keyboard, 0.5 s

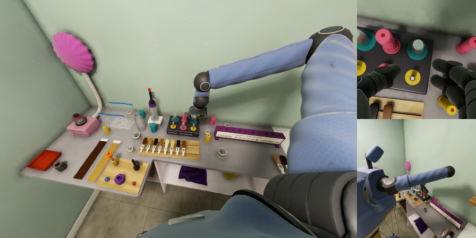R 119 590 620, 2 90 44, 100 0 -3, 50, tips 0 -37 176, 15 36 178, -15 36 178. Head -19 44. Camera 755, 0 70 71, 100 0 0

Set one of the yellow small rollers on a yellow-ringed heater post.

> d74 f14 s74 i2 e3
